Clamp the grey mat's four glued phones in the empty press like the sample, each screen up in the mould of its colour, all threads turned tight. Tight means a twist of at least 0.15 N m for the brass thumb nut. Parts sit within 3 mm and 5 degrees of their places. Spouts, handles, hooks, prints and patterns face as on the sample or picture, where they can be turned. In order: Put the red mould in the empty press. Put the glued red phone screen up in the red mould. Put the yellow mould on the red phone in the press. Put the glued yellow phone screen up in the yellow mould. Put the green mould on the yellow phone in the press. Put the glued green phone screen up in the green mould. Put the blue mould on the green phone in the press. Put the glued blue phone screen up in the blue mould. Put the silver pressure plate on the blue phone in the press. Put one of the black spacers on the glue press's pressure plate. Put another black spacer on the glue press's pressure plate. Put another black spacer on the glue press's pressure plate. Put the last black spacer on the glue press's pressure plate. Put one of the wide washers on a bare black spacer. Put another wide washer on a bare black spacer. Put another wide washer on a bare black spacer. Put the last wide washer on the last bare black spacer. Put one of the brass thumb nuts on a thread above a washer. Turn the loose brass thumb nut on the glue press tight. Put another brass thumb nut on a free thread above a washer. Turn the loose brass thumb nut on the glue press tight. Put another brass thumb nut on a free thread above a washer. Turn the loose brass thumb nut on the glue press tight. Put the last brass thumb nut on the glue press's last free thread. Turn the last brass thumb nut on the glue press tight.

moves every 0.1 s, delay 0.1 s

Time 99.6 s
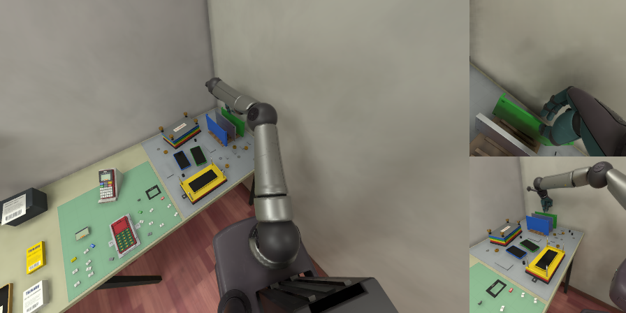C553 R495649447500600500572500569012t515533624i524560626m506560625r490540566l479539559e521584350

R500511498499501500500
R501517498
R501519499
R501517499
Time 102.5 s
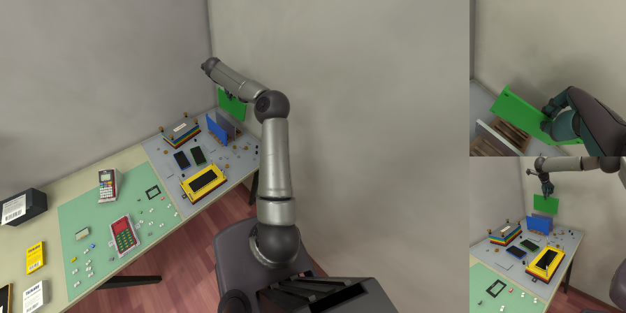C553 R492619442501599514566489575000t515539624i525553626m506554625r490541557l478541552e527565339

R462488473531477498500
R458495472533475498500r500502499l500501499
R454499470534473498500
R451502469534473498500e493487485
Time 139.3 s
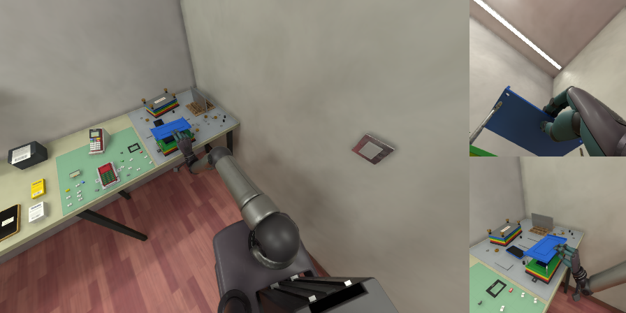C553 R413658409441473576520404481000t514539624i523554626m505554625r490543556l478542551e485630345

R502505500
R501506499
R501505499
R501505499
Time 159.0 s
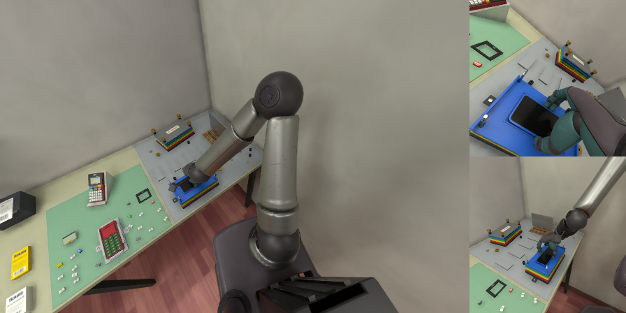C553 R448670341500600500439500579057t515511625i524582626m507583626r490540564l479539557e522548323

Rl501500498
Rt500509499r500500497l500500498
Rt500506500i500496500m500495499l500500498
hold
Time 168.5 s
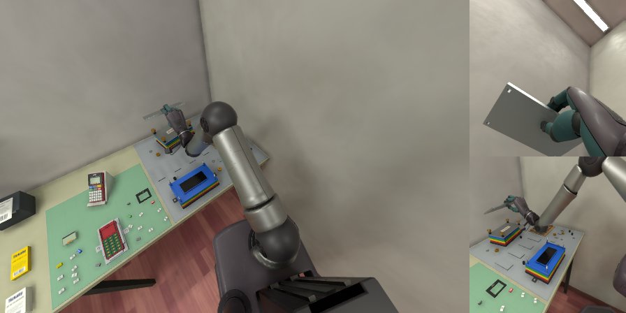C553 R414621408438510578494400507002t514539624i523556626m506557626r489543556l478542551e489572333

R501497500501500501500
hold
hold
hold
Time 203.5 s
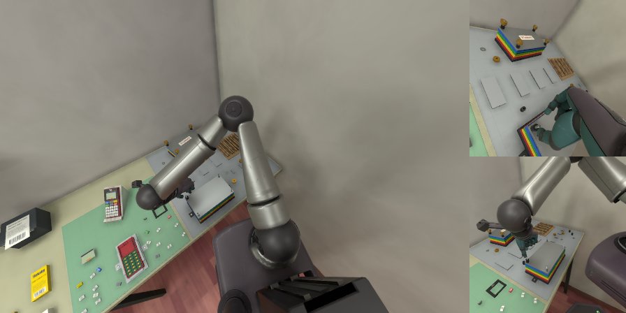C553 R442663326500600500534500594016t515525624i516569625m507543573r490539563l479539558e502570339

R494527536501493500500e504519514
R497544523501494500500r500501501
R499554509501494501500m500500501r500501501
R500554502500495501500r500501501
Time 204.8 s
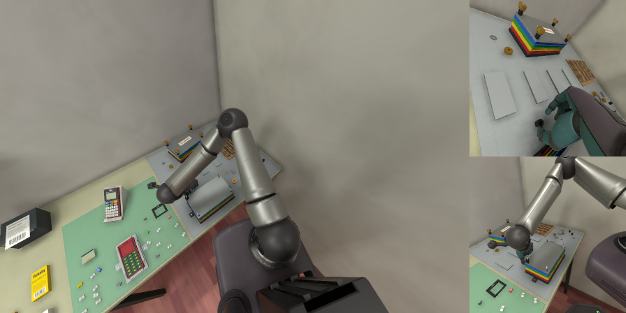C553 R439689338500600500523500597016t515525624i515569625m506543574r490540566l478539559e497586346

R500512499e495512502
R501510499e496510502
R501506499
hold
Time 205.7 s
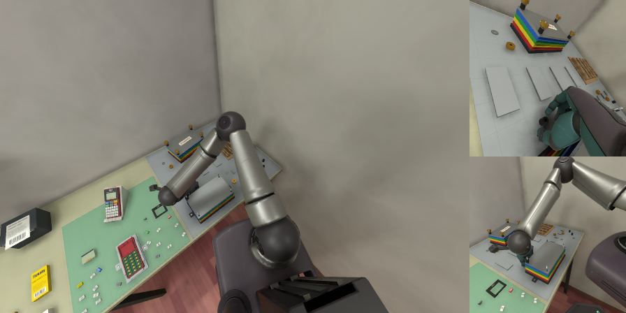C553 R439694338500600500523500597013t515527624i515567626m506543574r490540566l478539559e496589346

Rt500504500i501494500
Rt500504500i501494500
Rt500504500i501494500
Rt500504500i501494500
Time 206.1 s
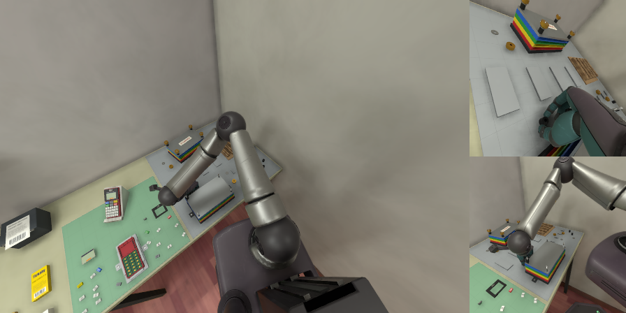C553 R439694338500600500523500597005t515532624i516560626m506543574r490540566l478539559e496589346

Rt500501499i500497499
Rt501506498i501493497m500500499r500500499l501500499
Rt501511496i502489495m500500497r500500497l501500497
R501498499t501514496i502488496
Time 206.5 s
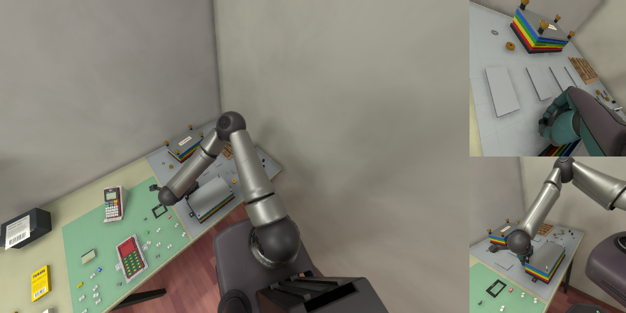C553 R439694338500600500523500597003t515532624i516558625m506544574r490540566l479539559e496589346

R501492499m500500497r500500497
R501482499i501489496m500500497r500500497l501500498
R501463500t501512496m500500497l501501498
R503445500m500500497r500500497l500500498e521465491
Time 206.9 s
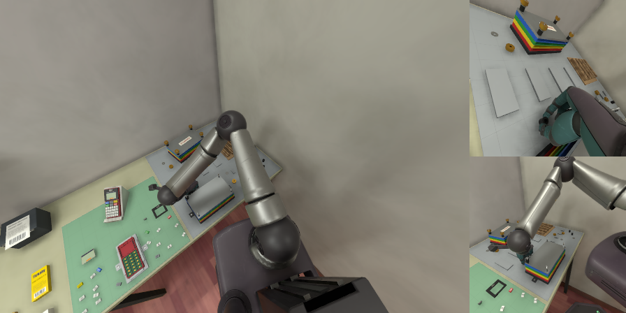C553 R439690338500600500523500597002t515534624i516558625m506544570r490540562l479539556e498585345

R509433499m500500497r500500497l500500498e530457488
R519433497e538456487
R538448495m500500497r500501497l500501498e547459487
R556467493e554465486
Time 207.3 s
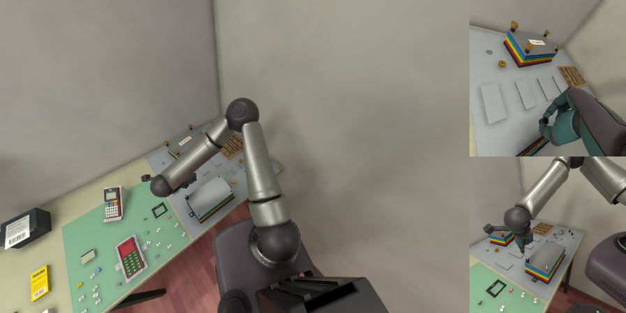C553 R443668337499600500523500597002t515534624i516558625m506544567r490540559l479540553e511570341

R569484492500503500500m500500497l500501498e557472487
R574493491500508500500e555478486
R575498491500514499500m500501498r499501499l500501499e550482484
R575500491500520499500e546484482
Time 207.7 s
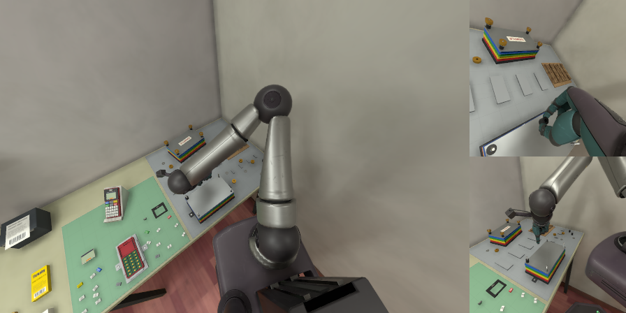C553 R466662335499600500529500596002t515534624i516558625m506544564r490541557l478541551e531561336

R574501491500525499500e543486481
R570503491500528500500r500502499
R551508493500522500500
R530513495500514500500
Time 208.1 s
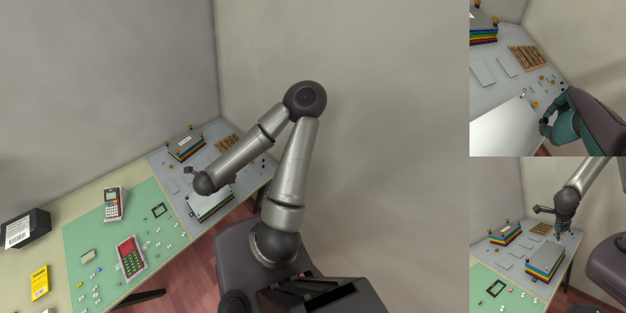C553 R492662332499600500556500583003t515534624i516558625m506545563r490542556l478541551e544556330

R512511498
R504506499
hold
hold
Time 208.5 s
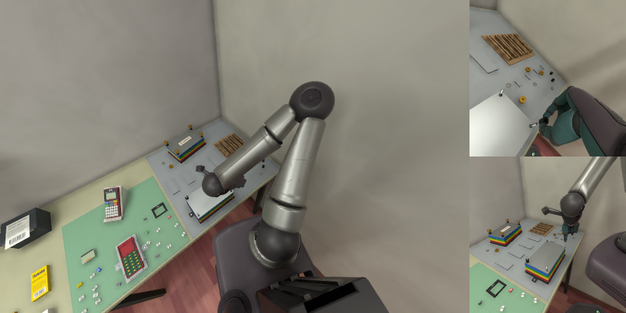C553 R497666331500600500562500578003t515534624i516558625m506545563r490543556l478542551e544557331

hold
hold
R498501499
R497502499
R495502499
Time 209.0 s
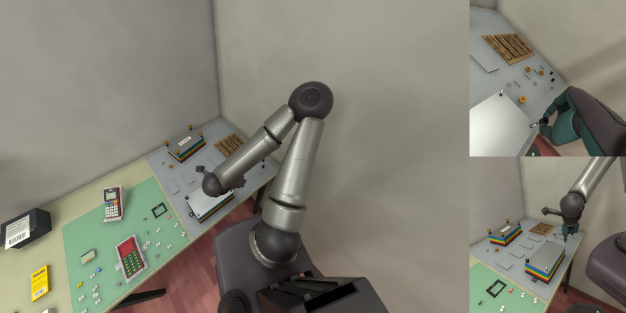C553 R496666331500600500562500578003t515534624i516558625m506545563r490543556l478542551e543558332

R495502499
R497502499
R499503499
R500504499
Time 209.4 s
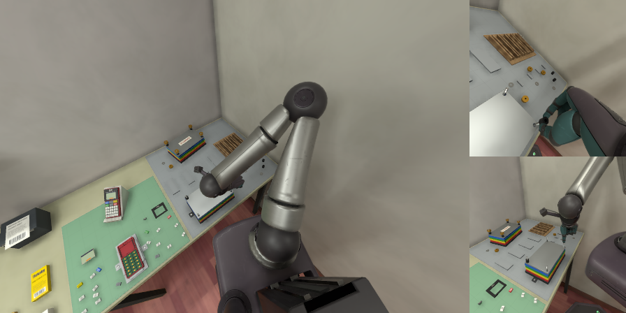C553 R495667331500600500562500578003t515534624i516558625m506545563r490543556l478542551e541559333

R501505499
R501505499
R501505499
R501506499
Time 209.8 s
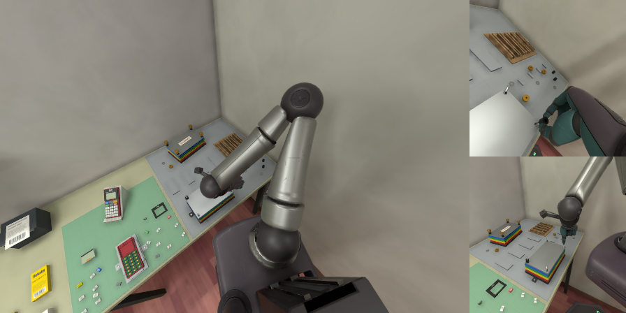C553 R494669331500600500562500578003t515534624i516558625m506545563r490543556l478542551e540560334

R501506499
R501506499
R500506499
R500506499
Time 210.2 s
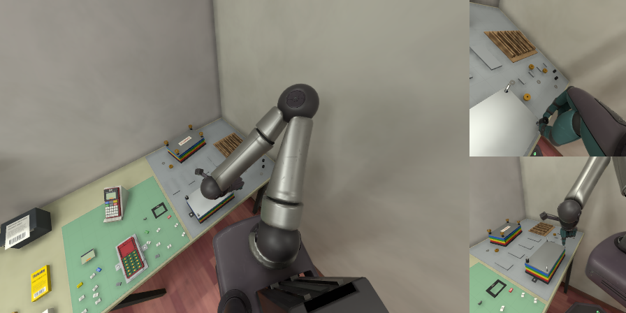C553 R494671331500600500562500578003t515534624i516558625m506545563r490543556l478542551e538562336

R501506499
R501506499
R501506499
R501506499
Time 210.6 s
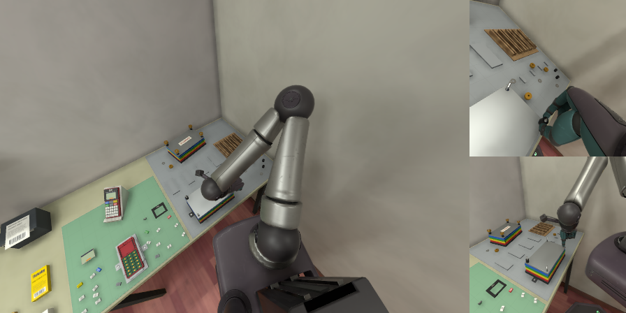C553 R494674331500600500562500578003t515534624i516558625m506545563r490543556l478542551e537563338

R501506499
hold
hold
hold
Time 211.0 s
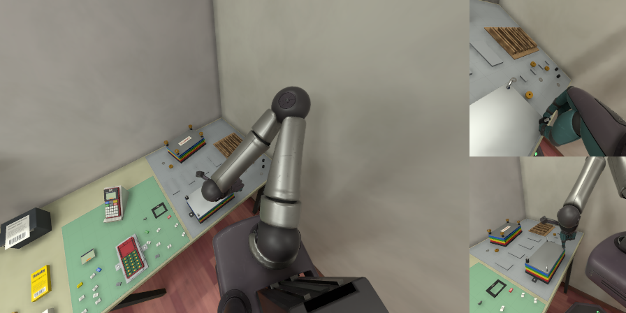C553 R495675331500600500562500578003t515534624i516558625m506545563r490543556l478542551e536565339

Rt501509497i502491497
Rt500503499i500497499
Rt500499500i500501500
R500499500t500497500i499503500
R500493500t500495500i499505500e505498498
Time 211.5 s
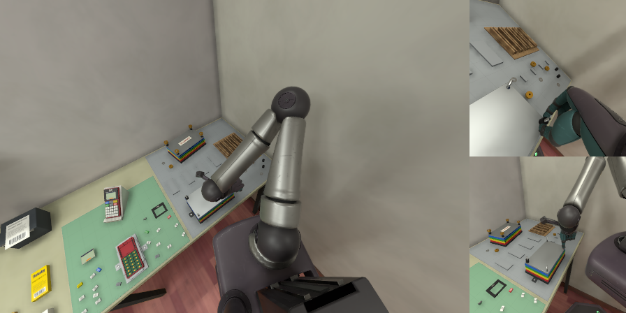C553 R495675331500600500562500578005t515533624i516559625m506545563r490543556l478542551e536565339

R501486499t500491500i499510500m500498503r500498504l500499501
R501477499t500494500i500508500m500499503l501498505
R503471500i500505500m500499508r500498507l500499504
R510472508m500501505r500499505l500499503
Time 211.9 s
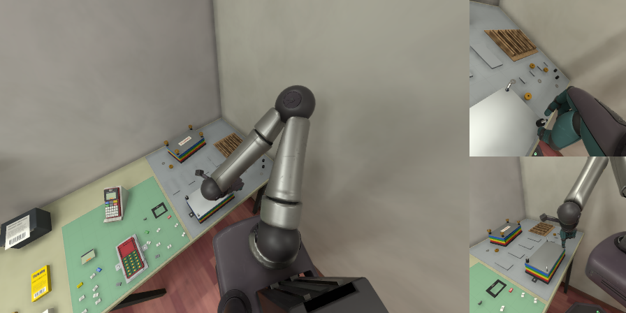C553 R494670331500600500562500578016t515525624i515568625m506544566r490541559l478540554e540560334

R520478518500501500500m500500504r500500504l500500502e539483472
R533486532500502500500m500500502r500500502e550490470
R543491543500502500500m500500502r500500502l501500502e554494467
R550495548500502500500m500500502r500500502e553498465
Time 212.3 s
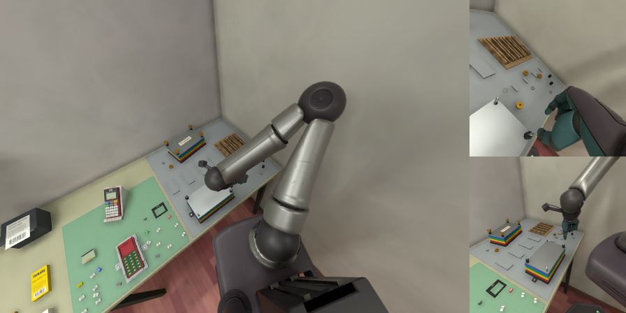C553 R502663339500600500563500578016t515525624i515569625m506543571r490541564l478540557e556555324

R552497550500502500500m500500502l500500502e546500467
R552499550500502500500m500500502r500500501l500500502e539504472
R552501551501502499500m500500502e533507478
R551504551501502499500e528511486
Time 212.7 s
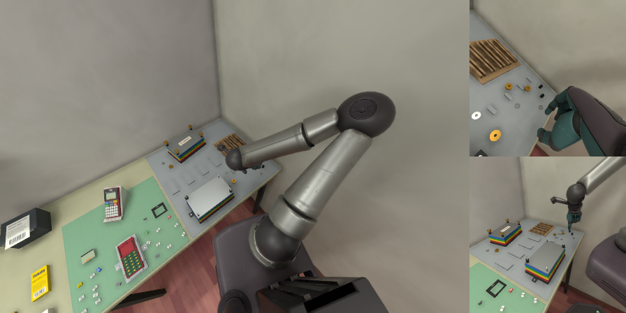C553 R520662357500600499565501576016t515525624i515569625m507543573r490540566l478540559e571556313

R550510549501502500500e525516494
R545523543501503500500e522523507
R537537535501503500500e518532519
R522552522e512540531
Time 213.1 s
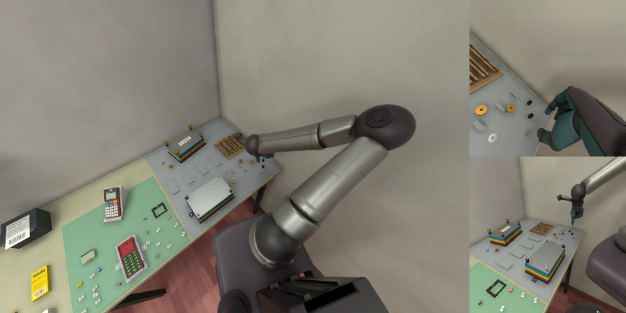C553 R537667374500600500567501574016t515525624i515569625m507543574r490540566l478540559e579563314

R509558510500502499500e508543535
R501551502
R498537499
R499519498501500500500
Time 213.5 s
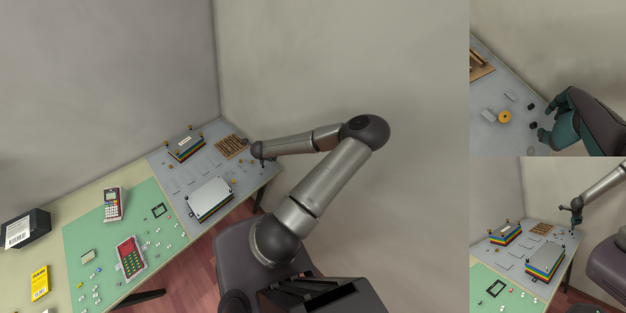C553 R541686378500600499569501573016t515525624i515569625m507543574r490540566l478540559e581577324

R499508498
hold
hold
hold
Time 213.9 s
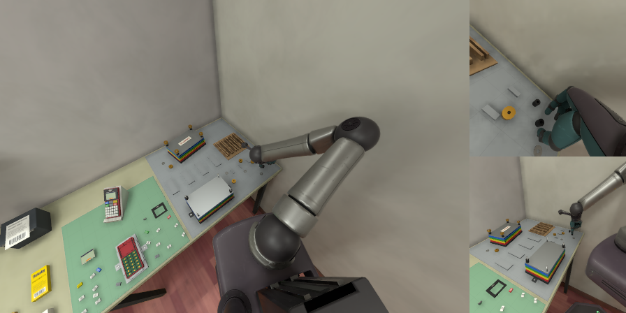C553 R541689378500600500569500573016t515525624i515569625m507543574r490540566l478540559e581578325

hold
R500499499
hold
R499499499
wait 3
R501504499
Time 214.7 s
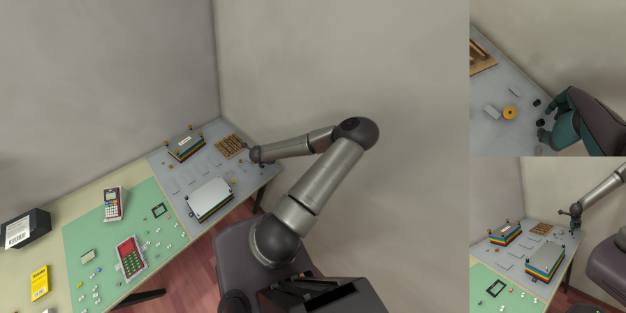C553 R541689378500600500569500573016t515525624i515569625m507543574r490540566l478540559e581578325

R502509499
R502512499
R501511499
hold
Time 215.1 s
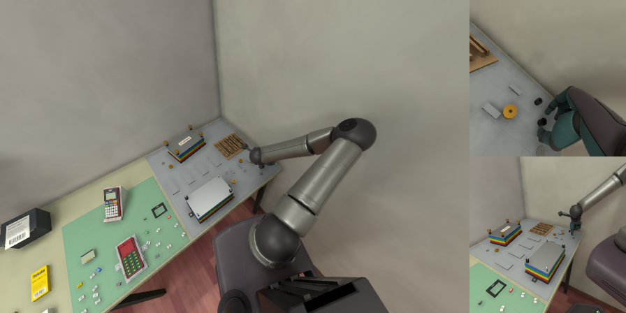C553 R541693378500600500569500573016t515525624i515569625m507543574r490540566l478540559e581581327

hold
R500500498
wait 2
Rt500504501i500495500
hold
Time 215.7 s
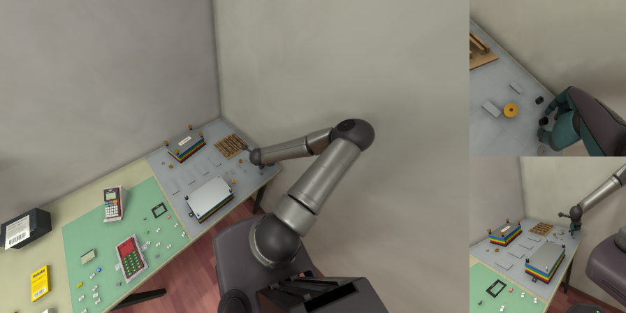C553 R541693378500600500569500573016t515525624i515568625m507543574r490540566l478540559e581581327

Rt500504500i500495500
Rt500505500i500495500
Rt500505500i500495500
Ri501494500
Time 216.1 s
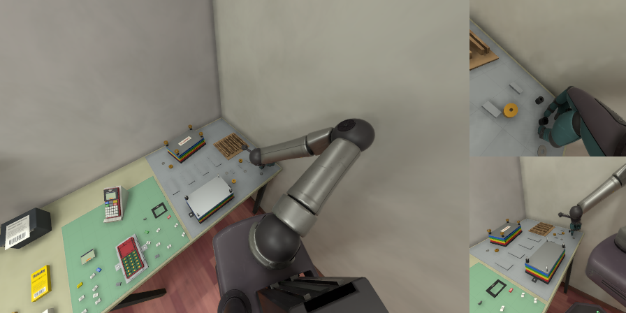C553 R541693378500600500569500573006t515531625i515561626m507543574r490540566l478540559e581581327

Rt500505500i501494500
hold
Rt500506498i500495498
Rt501510496i501491496m500500497r500500497l500500498
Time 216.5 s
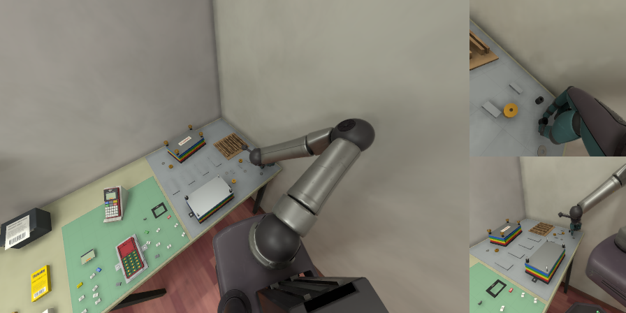C553 R541693378500600500569500573003t515533625i516559626m507543574r490540566l478540559e581581327

R499499499t501514495i502487495l501500497
R498492498m500500497r500500497
R494484496m500500497r500500497l501501498e499491495
R476476489m500500497r500500497l500500498e490487500
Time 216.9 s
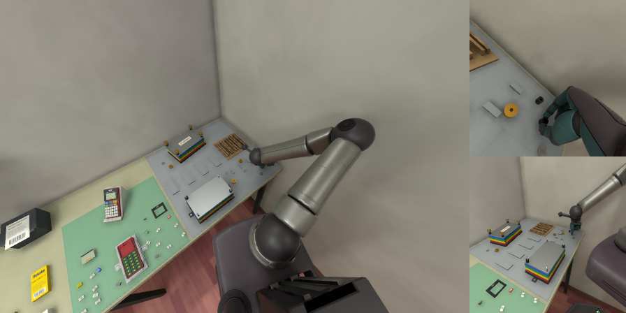C553 R540691377500600500569500573002t515534624i516558625m507544571r490540562l479540556e581580326

R456471480m500500497l500500498e479485509
R440469473m500500497r500500497l500500498e469485516
R435469471e463487520
R434470470m500500497r500501497l500501498e459489521
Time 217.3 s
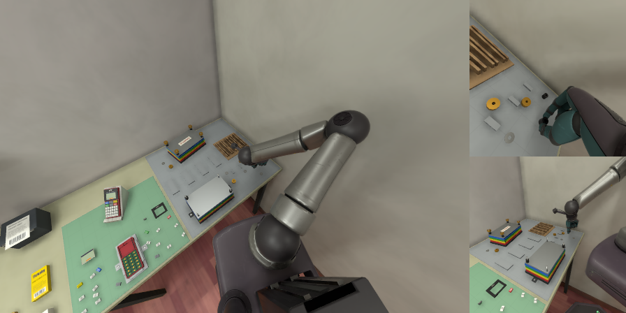C553 R522681370500600500569500573002t515534624i516558625m507544567r490540559l479540554e572575331

R435470470e456490521
R435470469m500500497l500501498e453491520
R435470469r499501499e450493518
R434470470e447494516
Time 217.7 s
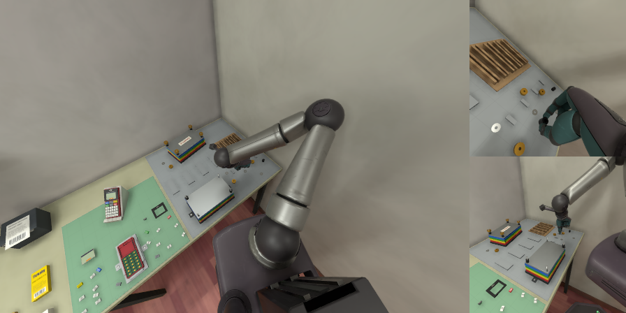C553 R499670359500600500569499573002t515534624i516558625m507544564r490541557l478541552e556571338

R437473471m500501498r500501499l500501499e447496514
R453486478
R471500486
R488506493r499501499
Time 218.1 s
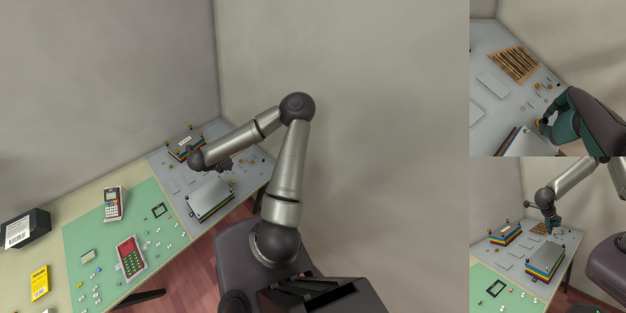C553 R481664351501600500569499573002t515534624i516558625m507545562r490542556l478542551e540571342

R496504497
hold
hold
hold
hold
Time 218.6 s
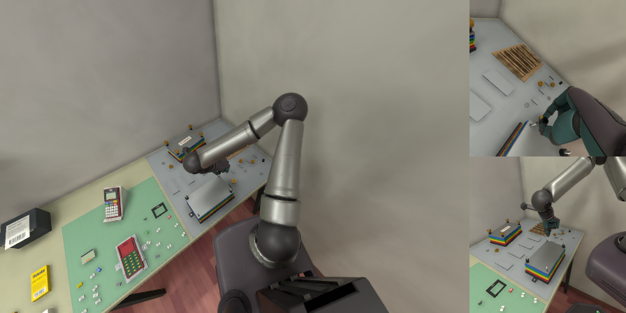C553 R480665351500600500569500573002t515534624i516558625m507545562r489543556l478542551e538572343

hold
R502500500
hold
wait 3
R499500499
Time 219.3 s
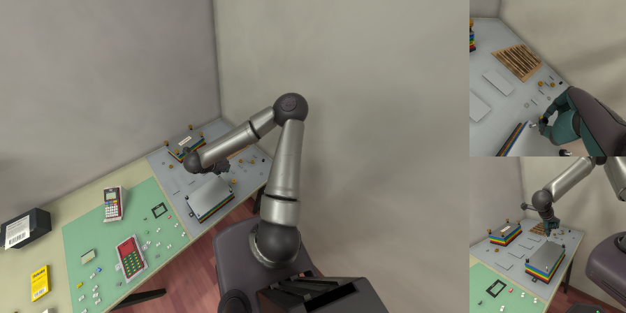C553 R480666351500600500569500573002t515534624i516558625m507545562r489543556l478542551e539572343

R497501500
R495502500
R495502500
R497502499
